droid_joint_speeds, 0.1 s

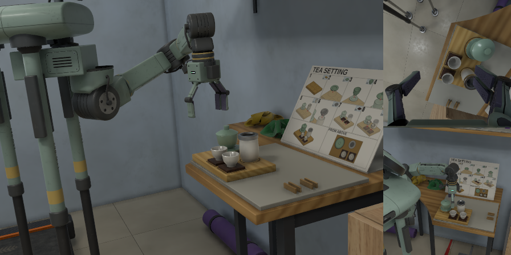R joints -51 105 64 123 -118 -102 -31, 564 -88 192, 0 0 -100, 74 67 0, 110. Torso joints 618. Base. Camera 533 -1288 426, -2 97 -22, 100 0 -9

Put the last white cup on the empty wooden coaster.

done
